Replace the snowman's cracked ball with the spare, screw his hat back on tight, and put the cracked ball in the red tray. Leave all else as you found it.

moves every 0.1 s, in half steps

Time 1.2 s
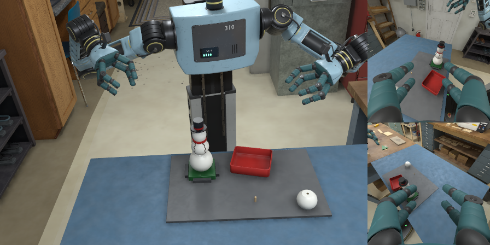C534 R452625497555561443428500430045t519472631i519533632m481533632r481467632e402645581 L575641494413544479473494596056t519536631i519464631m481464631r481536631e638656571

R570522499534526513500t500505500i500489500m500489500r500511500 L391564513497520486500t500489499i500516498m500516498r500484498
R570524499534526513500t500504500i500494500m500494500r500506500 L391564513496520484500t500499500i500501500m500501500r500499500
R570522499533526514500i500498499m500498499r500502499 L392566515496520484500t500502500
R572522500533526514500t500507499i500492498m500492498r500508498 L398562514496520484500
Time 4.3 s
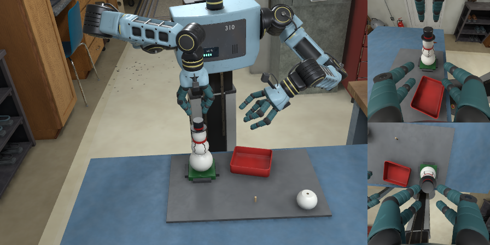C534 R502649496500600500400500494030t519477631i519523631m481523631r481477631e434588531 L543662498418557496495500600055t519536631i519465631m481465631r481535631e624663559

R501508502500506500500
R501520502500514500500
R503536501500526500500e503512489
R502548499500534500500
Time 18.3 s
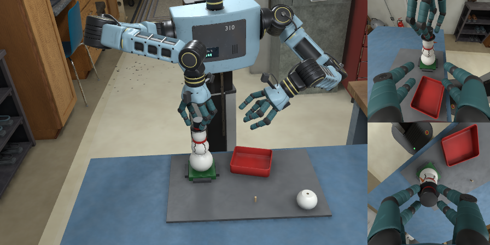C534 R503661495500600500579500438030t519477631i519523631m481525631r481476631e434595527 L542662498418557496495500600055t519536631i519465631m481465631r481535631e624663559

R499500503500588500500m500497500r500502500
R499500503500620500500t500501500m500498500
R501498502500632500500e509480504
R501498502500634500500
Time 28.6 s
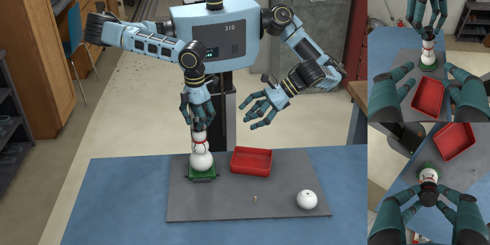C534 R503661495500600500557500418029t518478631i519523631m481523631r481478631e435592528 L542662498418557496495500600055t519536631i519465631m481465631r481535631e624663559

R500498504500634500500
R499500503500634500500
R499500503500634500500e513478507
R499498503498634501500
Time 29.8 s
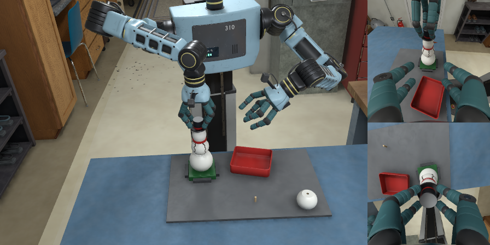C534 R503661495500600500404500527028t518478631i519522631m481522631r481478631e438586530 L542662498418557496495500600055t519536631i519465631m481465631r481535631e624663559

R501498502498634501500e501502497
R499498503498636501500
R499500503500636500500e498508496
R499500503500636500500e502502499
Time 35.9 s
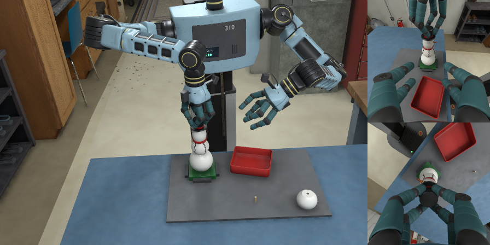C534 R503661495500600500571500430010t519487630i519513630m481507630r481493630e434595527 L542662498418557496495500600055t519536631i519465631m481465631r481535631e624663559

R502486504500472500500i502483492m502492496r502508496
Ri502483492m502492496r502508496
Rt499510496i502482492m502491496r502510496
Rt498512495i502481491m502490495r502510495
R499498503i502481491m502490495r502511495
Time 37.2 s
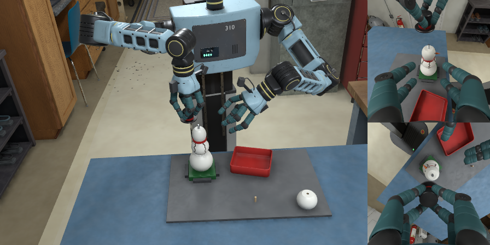C534 R494651491500600500566500425010t519487630i519513630m481507630r481493630e429594531 L523664496420560495494500600050t519533631i519467631m481467631r481533631e615663552

R401498465500542500500i502483492m502493496r502508496e459504533 L392520497500496496500e426504465
R401500465501542502500i502483492m502493497r502507497 L409528499e436510478
R403498464499542503500t499510496i502483492m502492497r502507497 L426534501
R409498467499540503500i502482491m502491496r502508496 L445534500
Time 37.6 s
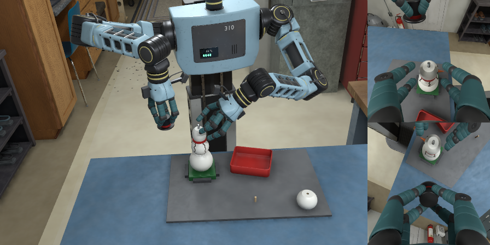C534 R476651484501600500545500411010t519487630i519513630m481508630r481493629e422596537 L507669495421562494492499600051t519533631i519467631m481467631r481533631e604664546

R418498469498536501500i502482491m502491496r502508496 L462528500
R434498474498530501500i502482491m502491496r502508496 L478518501
R452498483499522503500i502482491m502492496r502508496
R470498491499514503500i502482491m502492496r502508496 L499502503
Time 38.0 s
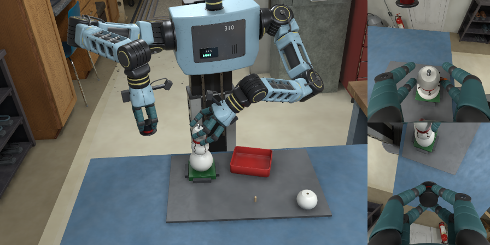C534 R465651479500600500529500404010t519487630i519513630m481507629r481493629e418598540 L503672495421562494492500600051t519533631i519467631m481467631r481533631e600665546

Ri502482491m502491496r502508496
Rt499511495i502482491m502491496r502509496
Ri502482491m502491496r502509496 L501500502
Ri502481491m502491496r502509496
Ri502481491m502490496r502510496
Rt499512495i502480490m502489495r502511495
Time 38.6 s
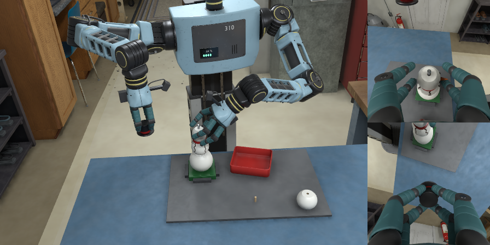C534 R463651479500600500527500404010t519487630i519513630m481507629r481493629e417598540 L503672495421561494492500600051t519533631i519467631m481467631r481533631e600665546

Ri502479490m502489495r502511495
R505498502i502480490m502489495r502511495 L504498503
Ri502480490m503490495r503510495
Ri502480490m503490495r503510495 L504498503
Ri502480490m503490496r503510496 L504498503
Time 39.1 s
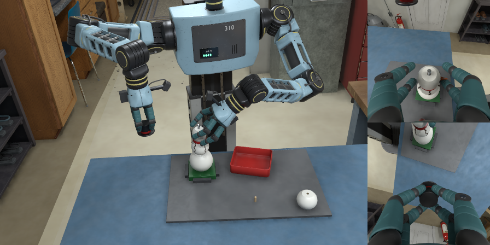C534 R464651479500600500527500404010t519487630i519513630m481507629r481493629e418598540 L503672495421561494492500600051t519533631i519467631m481467631r481533631e600665546

Ri503480490m503490496r503510496
Ri503480490m503491496r503509496
Ri503481491m503491496r503509496 Lt500495500i500505500m500505500r500495500
Rt498511495i503481491m503491496r503509496
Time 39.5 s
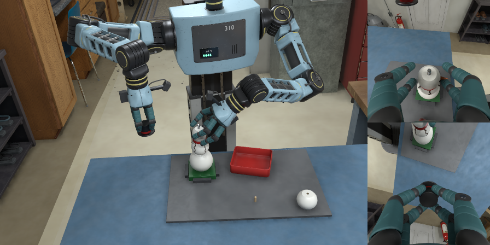C534 R464651479500600500528500404010t519487630i519513630m481507630r481493630e418598540 L503672495421561494492500600049t519533631i519467631m481467631r481533631e600665546

Ri503482491m503492496r503508496 Lt500495500i500505500m500505500r500495500
Ri503482491m503492496r503508496 Lt500494500i500505500m500505500r500495500
Ri503482491m503492496r503508496 Lt500495500i500505500m500505500r500495500
Ri503481490m503491495r503509496 Lt500499500i500502500m500502500r500498500
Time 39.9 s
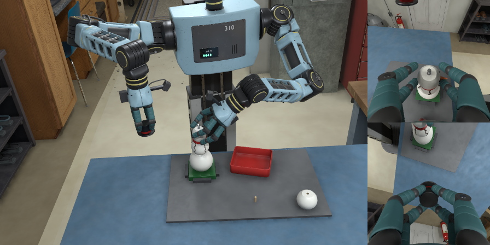C534 R464651479500600500528500404010t519487630i519513630m481507630r481493629e418598540 L503672495421561494492500600036t519525631i519473631m481472631r481528631e600665546

Rt499512495i503480490m503490495r503510496 Lt500497499i500505499m500507499r500493499
Ri503479489m503489494r503510495 Li500506498m500508498r500492498
Rt499513494i503479489m503488495r503511495 Lt500495499i500508498m500510498r500490498
Ri503479489m503488495r503511495 Lt500496499
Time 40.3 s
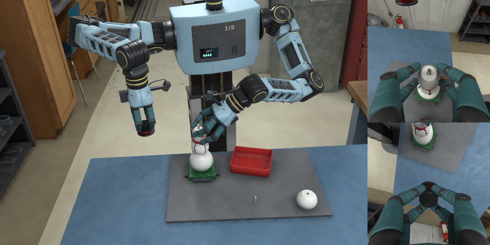C534 R464651479500600500528500404010t519487630i519513630m481507629r481493629e418598540 L503672495421561494492500600028t519522631i519479630m481473631r481528631e600665546

Ri503479489m503489495r503511495 L502496504
Ri503479489m503489495r503511495 L502480504t500502501i500496502m500504500r500496500
Ri503479489m503489495r503511495 L502460504t500503501i500495502m500505500r500495500
Ri503479489m503489495r503511495 L502438504t500504501i500494502r500494499
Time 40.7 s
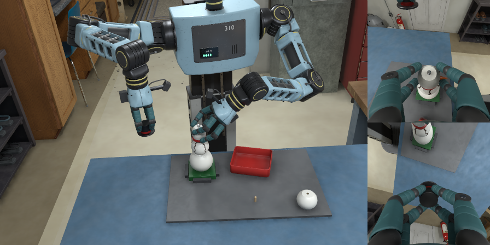C534 R464651479500600500528500404009t519487630i519513630m481507630r481493629e418598540 L503669495421561494492500600028t519522631i519478631m481472632r481528632e600664545

Ri503479489m503489495r503511495 L502422504t500502500i500498500m500507499r500493499
Ri503479489m503489495r503511495 L501414502r500492499
Ri503479489m503489495r503511495 L504418498500498500500t500499500m500508498r500491498
Ri503479489m503489495r503511495 L508452477500488500500m500509498e492480486
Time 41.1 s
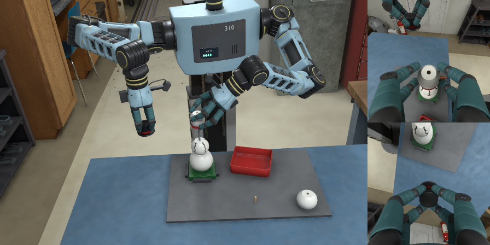C534 R464651479500600500528500404009t519487630i519513630m481507630r481493629e418598540 L503656495421562493491500600032t519524631i519476631m481472632r481527632e599658540

Ri503479489m503489495r503511495 L517496455500474500500m500510498r500490498e499498498
Ri503479489m503489495r503511495 L523542433498464501500m500510498r500489498e505518513
Ri503479489m503489495r503511495 L525570425498458501500m500511497
Ri503479489m503489495r503511495 L528586421498458501500m500512497r500488497
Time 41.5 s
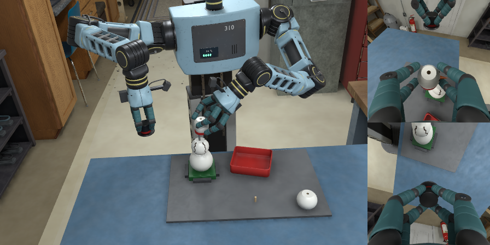C534 R464650478500600500528500404009t519487630i519513630m481507630r481493629e418598540 L506659484424562479474500597031t519523631i519476631m481473632r481527632e600659541

R502498504i503479489m503489495r503511495 L528592421500456500500m500513497r500487497
Ri503479489m503489495r503510495 L526594422500456500500m500513497
Ri503479489m503489495r503510495 L526592422497456499500m500514496r500486496
Ri503479489m503489495r503510495 L525592425497456499500r500485496
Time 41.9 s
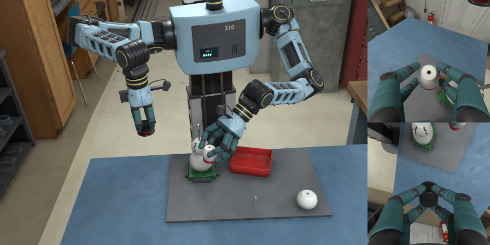C534 R464650479500600500528500404009t519487630i519513630m481507630r481493629e418598540 L511675470431562461450499587031t519523631i519476631m481473632r481527632e599663544

Ri503479489m503489495r503511495 L525594428497458499500m500515496e471526513
Ri503479489m503489495r503511495 L521598441498466501500r500484496
Ri503479489m503489495r503511495 L516598457498474501500m500516496r500484495
Ri503479489m503489495r503510495 L511590478r500483495
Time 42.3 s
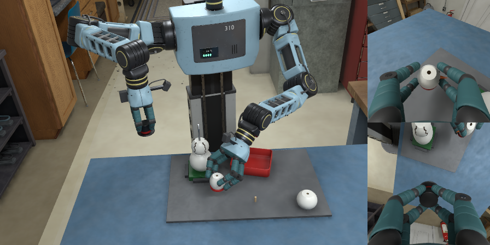C534 R464650479500600500528500404009t519487630i519513630m481507630r481493629e418598540 L515692458441561448433499575031t519523631i519476631m481473632r481527632e595667546

Ri503479489m503489495r503510495 L506578494499492498500m500517495r500482495
Ri503479489m503489495r503510495 L504558503m500518495
Ri503479488m503489494r503510495 L502540504r500481494
Ri503478488m503489494r503511495 L502522504m500519495
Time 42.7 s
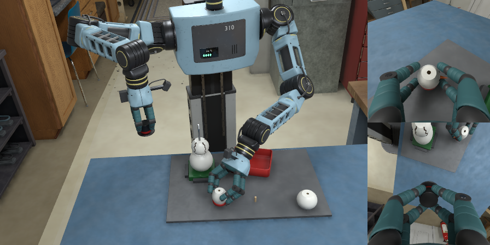C534 R464650479500600500528500404009t519487630i519513630m481507630r481493629e418598540 L515703457443562446431500572031t519523631i519476631m481473632r481527632e593670548

Ri503478489m503489495r503511495 Lm500520494r500480494
Rt499514494i503478488m503488494r503511494
Ri503477488m503488494r503512494 Lm500521494r500479493
Ri503477488m503488494r503512494
Ri503477488m503488494r503512494 Lt500507500i500494500m500516495r500485494
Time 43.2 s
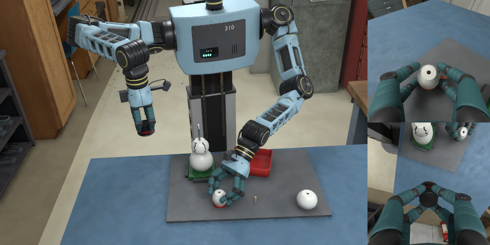C534 R464650479500600500528500404009t519487630i519513630m481507629r481493629e418598540 L515705457443562446431500572031t519523631i519476631m481473632r481526631e592670548

Ri503477488m503488495r503512495 Lt500517500i500484500m500504497r500496497
Rt498514494i503477488m503488495r503512495 Lm500502498r500499497
Ri503477488m503488495r503512495 Lm500499498r500501498
Ri503478488m503488494r503512494 Lm500498499r500502499
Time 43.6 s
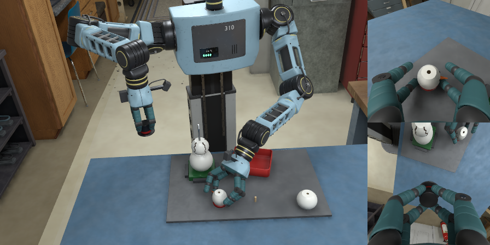C534 R464650479500600500528500404009t519487630i519513630m481507630r481493630e418598540 L515705457443562445431500572062t519539631i519462631m481472630r481529629e592670548

Rt499513494i503478488m504489494r504511494 Lm500496500r500504500
Ri503479489m504489495r504510495 Lm500494500r500506501
Ri503479489m504490495r504510495 Lm500491501r500509502
Ri503479489m504490495r504510495 Lm500491501r500508502
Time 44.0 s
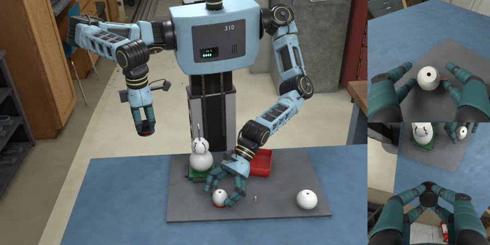C534 R464650479500600500528500404009t519487630i519513630m481507630r481493630e418598540 L515705457443562445431500572063t519540631i519461631m481465630r481535630e592670548

Ri503479489m504489495r504511495 Lr500506501
Ri503478489m504489495r504511495
Ri503478488m504489494r504511494 Lr500502500
Ri503478488m504489494r504511494 L505496504
Ri503478489m504489495r504511495 L515484515
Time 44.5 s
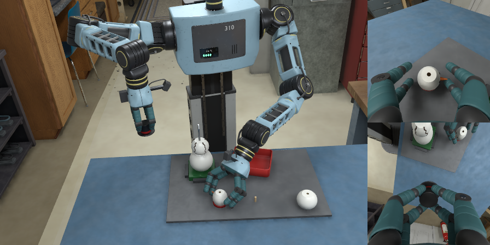C534 R464650479500600500528500404009t519487630i519513630m481507629r481493629e418598540 L515705457443562445431500572063t519540631i519461631m481460631r481540631e593670548

Ri503478488m504489495r504511495 L528472526
Rt498514493i503477487m504488494r504512494 L542452543
Ri503477488m504487494r504512494 L548438560499502503500e563512532
Ri503477488m504487494r504512494 L544424577499506503500
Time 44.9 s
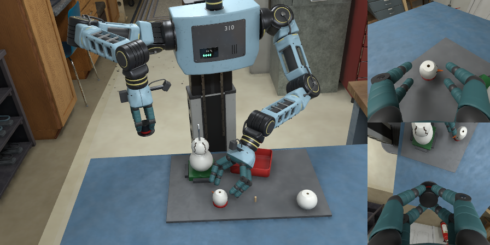C534 R464650479500600500528500404009t518487630i519513630m481507629r481493629e418598540 L521698463443561445431500572063t519540631i519461631m481460631r481540631e601672552

Rt499515493i503476486m504486493r504513493 L534416588499510503500
Rt499516493i503475486m504485492r504515493 L521412598499512503500
Ri503474486m504485492r504515493 L507418605499514503500
Ri503474485m504485492r504515492 L485432611497516504500
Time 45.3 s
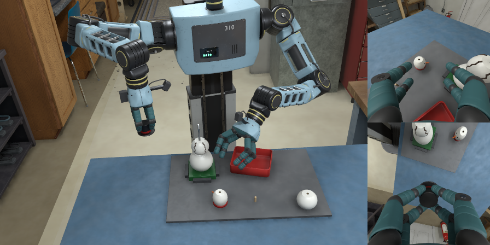C534 R464650479500600500528500404009t519487630i519513630m481507629r481493629e418598540 L525683479439560448435500576063t519540631i519461631m481460631r481540631e612672559

Ri503474485m504485492r504515492 L460452610497518504500e509512520
Ri503475486m504485493r504514493 L434478601497518504500
Ri503475486m504485493r504514493 L418498583499516503500
Ri503475486m504486493r504514493 L420520545499510503500
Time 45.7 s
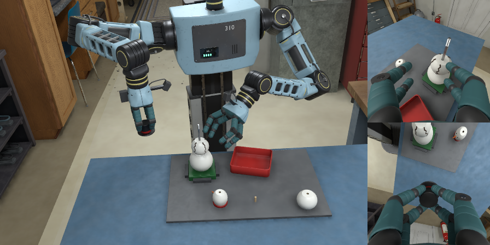C534 R464650479500600500528500404009t519487630i519513630m481507630r481493629e418598540 L515678496434558453443501582063t519540631i519461631m481460631r481540631e611675561

Ri503475486m504486493r504514493 L430532508
Ri503475486m504486493r504514493 L449534486
Ri503476486m504486493r504513493 L466526484501502502500
Rt499515493i503476486m504486493r504513493 L484514491
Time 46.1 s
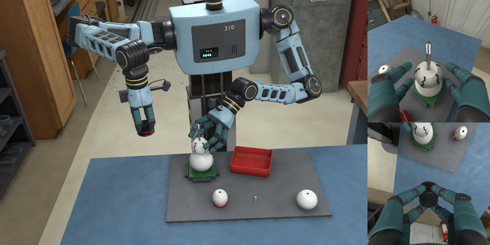C534 R464651478500600500528500404009t519487630i519513630m481507630r481493629e418598540 L504683496432557454444500583063t519540631i519461631m481460631r481540631e603677559

Ri503476486m504486493r504513493
Ri504476486m504486493r504513493
Ri504475486m504486493r504514493
Ri504475486m504486493r504514493
Ri504475486m504486493r504514493 Lt500494500i500506500m500506500r500494500
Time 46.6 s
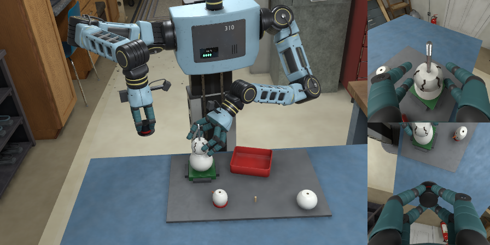C534 R464650479500600500528500404009t519487630i519512630m481507630r481493629e418598540 L503684495432557455445500583063t519540631i519461631m481460631r481540631e603677559

Ri504475486m504486493r504514493 Lt500499500i500502500m500502500r500498500
Ri504475486m504486493r504514493 Lt500495500i500508500m500508500r500492500
Ri504475486m504486493r504514493 Lt500495500i500505500m500505500r500495500
Ri504475486m504486493r504514493 Li500505500m500505500r500495500
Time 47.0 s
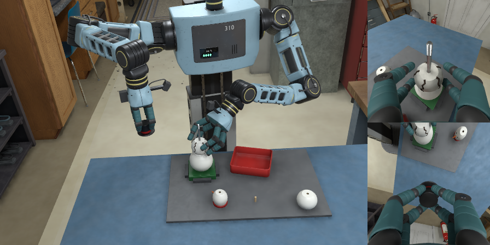C534 R464650479500600500528500404009t519487630i519512630m481507630r481493629e418598540 L504684495432557455445500583051t519534631i519467631m481467631r481534631e603677559

Ri504475486m504486493r504514493 Lt500495500i500505500m500505500r500495500
Ri504475486m504486493r504514493 Lt500495500i500505500m500505500r500495500
Ri504475486m504486493r504514493 Lt500498499r500495499
Ri504475486m504486493r504514493 Lt500497499i500506499m500507499r500492499
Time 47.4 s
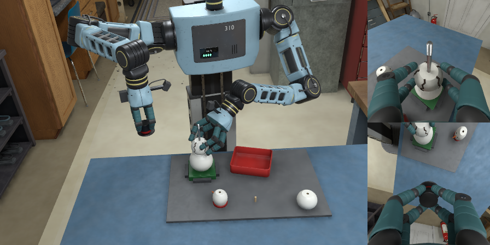C534 R464650479500600500528500404009t519487630i519512630m481507630r481493629e418598540 L504684495432557455445500583042t519529631i519471631m481468631r481532631e603677559

Ri504475486m504486493r504514493
Ri504475486m504486493r504514493
Ri504475486m504486493r504514493
Ri504475486m504486493r504514493 L501496502
Ri504475486m504486493r504514493 L501478502
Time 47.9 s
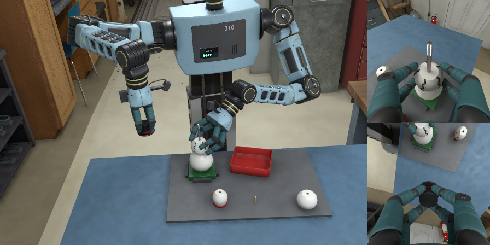C534 R464650479500600500528500404009t519487630i519512630m481507630r481493629e418598540 L504684495432557455445500583039t519528630i519473631m481469631r481532631e603677559

Ri504475486m504486492r504514493 L501456502
Ri504475486m504486492r504514493 L502430504
Ri504475486m504486493r504514493 L502416504e485478467
Rt498516493i504475486m504486493r504514493 L502406504e480474463
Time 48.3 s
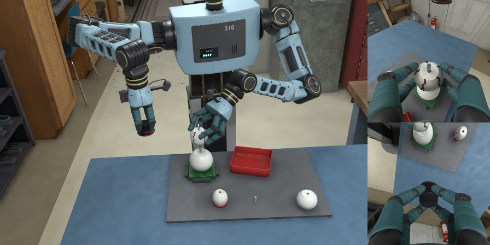C534 R464650479500600500528500404009t519487630i519512630m481507629r481493629e418598540 L504672495432557455445500583039t519528630i519473631m481469631r481532631e602674555

Ri504475486m504485493r504515493 L501402502
Ri504475486m504485493r504515493 L502402504
Ri504475486m504485493r504514493 L505406502
Ri504475486m504486492r504514493 L532430501500494500500
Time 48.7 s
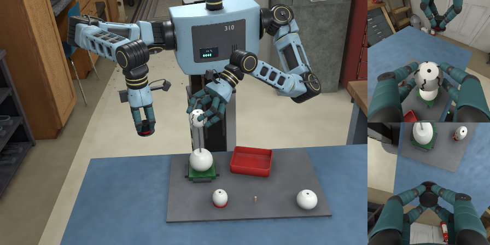C534 R464650479500600500528500404009t518487630i519512630m481507630r481493630e418598540 L504655495432557455445500583039t519528630i519473631m481469631r481532631e599668548

Rt499515493i504476486m504486492r504514493 L561460499500490500500e529492503
Ri504476487m504486493r504513494 L593504495500484500500e557514535
Ri504476487m504487494r504513494 L611536495500482500500e577526558
Ri504476486m504487493r504513493 L622558494500480500500e589528577
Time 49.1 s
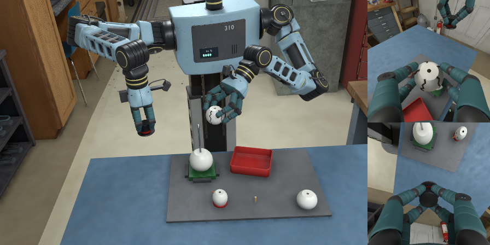C534 R464650479500600500528500404009t519487630i519512630m481507630r481493630e418598540 L520656494436557449437500578039t519528630i519473631m481469631r481532631e607669552

Ri504476486m504486493r504513493 L623566493500480500500e589522586
Ri504476486m504486493r504513493 L622568491500478500500e586514592
Ri504476486m504486493r504513493 L621568492499478498500e583504594
Ri504476486m504486493r504513493 L622568494499478498500e576496595
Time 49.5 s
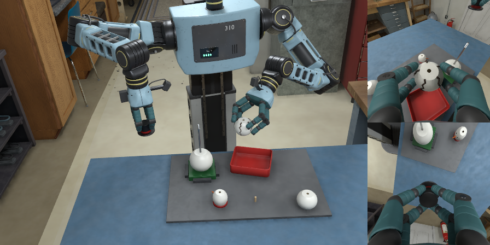C534 R464650479500600500528500404009t519487630i519512630m481507630r481493629e418598540 L541667493443557441428500569039t519528630i519473631m481469631r481532631e622672568

Ri504476486m504486493r504514493 L622568494499480498500e571488594
Ri504476486m504486493r504514493 L623568493500480500500
Ri504475486m504486493r504514493 L623566493502478499500
Ri504475486m504486493r504514493 L623566493501478497500
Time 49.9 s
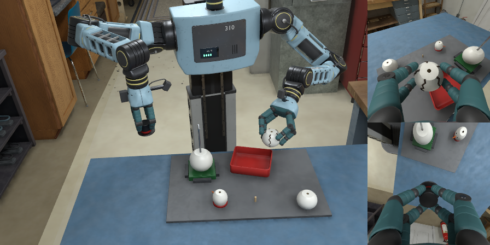C534 R464650479500600500528500404009t519487630i519512630m481507630r481493629e418598540 L563679491451557434420499560039t519528630i519473631m481469631r481532631e634668584

Ri504475486m504486493r504514493 L619566493499478498500
Ri504475486m504486493r504514493 L604576494499482498500
Ri504475486m505486493r505514493 L584586496500486500500
Ri504475486m505486493r505514493 L552588499500490500500
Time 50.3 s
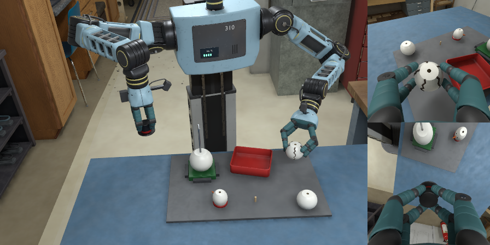C534 R464650479500600500528500404009t519487630i519512630m481507630r481493629e418598540 L580693490457557430414500552039t519528630i519473631m481469631r481532631e640663595

Ri504475486m505486493r505514493 L525582500
Ri504475486m505486493r505514493 L505566502
Ri504475486m505486493r505514493 L499546503
Ri504476486m505486493r505514493 L499524503
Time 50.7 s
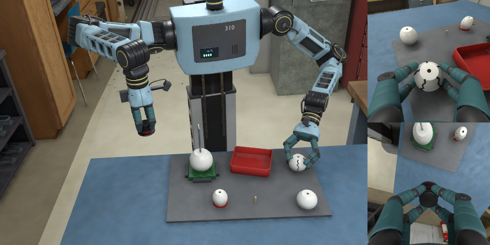C534 R464650479500600500528500404009t519487630i519512630m481507630r481493629e418598540 L582704490459557429414500550039t519528630i519473631m481469631r481532631e638665598

Ri504476486m505486493r505514493
Ri504475486m505486493r505514493 L501502502
Rt498515493i504475486m505486493r505514493
Ri504475486m505486493r505514493
Ri504476486m505486493r505514493
Ri504475486m505486493r505514493
Ri504475486m505486492r505514493 L499498503
Ri504475486m505486492r505514493
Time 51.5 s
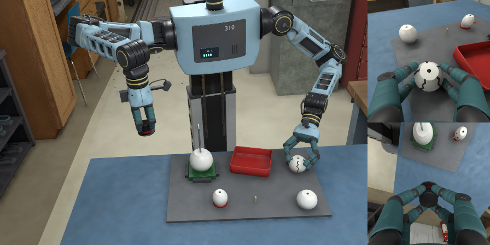C534 R464650479500600500528500404009t518487630i519512630m481507629r481493629e418598540 L582705490459557429413500550039t519528630i519473631m481469631r481532631e638666598

Ri504475486m505486492r505514493 L498498501
Rt499516493i504475486m505486493r505514493
Ri504475486m505485493r505515493
Ri504474485m505485492r505515492 L499498503
Ri504475485m505485492r505515492
Ri504475486m505485493r505514493 Li500501500m500503500r500496500
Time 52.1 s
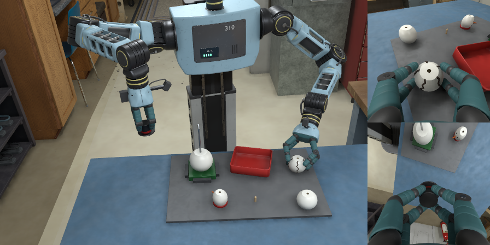C534 R464650479500600500528500404009t519487630i519512630m481507629r481493629e418598540 L582705490459557429413500550039t519528630i519473631m481469631r481532631e638666598

Ri504475486m505486493r505514493 Li500499500m500499500r500501500
Ri504475486m505486493r505514493 Lt500502500i500498500m500498500r500502500
Ri504475486m505486493r505514493 Lt500505500i500496500m500496500r500504500
Rt498515493i504476486m505486493r505513493 Lt500511500i500488500m500490500r500510500
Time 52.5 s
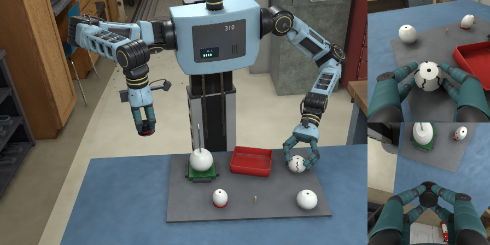C534 R464650479500600500528500404009t519487630i519512630m481507629r481493629e418598540 L582705490459557429413500550043t519530630i519471631m481467631r481534631e638666598

Ri504476486m505486493r505513493 Lm500491500r500509500
Ri504476486m505486493r505513493 Lt500507501m500495500r500505500
Ri504475486m505486493r505514493
Ri504475486m505486493r505514493
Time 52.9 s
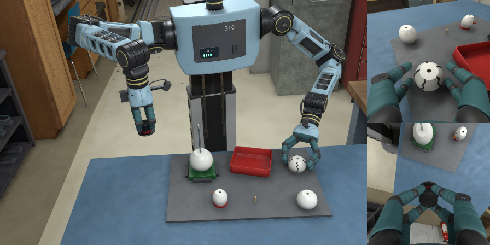C534 R464650479500600500528500404009t519487630i519512630m481507629r481493629e418598540 L582705490459557429413500550064t519540631i519460631m481460631r481541632e638666598

Rt499516493i504475486m505486493r505514493
Ri504475486m505486493r505514493
Ri504475486m505486493r505514493
Ri504475486m505486493r505514493 L506492511
Ri504475486m505486493r505514493 L515482524
Ri504475486m505486493r505514493 L524462532
Rt498515493i504476486m505486493r505513493 L530442534500498500500
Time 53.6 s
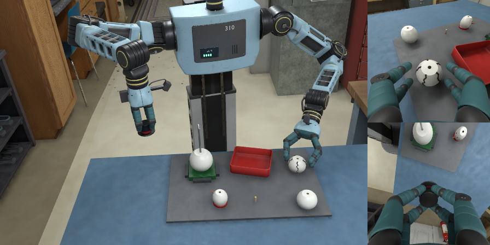C534 R464650479500600500528500404009t519487630i519512630m481507629r481493629e418598540 L584702493459557429413500550064t519540631i519460631m481460631r481541632e641662600

Ri504476486m505486493r505513493 L522430502500496500500
Ri504476486m505486493r505513493 L507430453500492500500
Ri504475486m505486493r505514493 L493446406500488500500
Rt499516493i504475486m505486493r505514493 L485470379500486500500
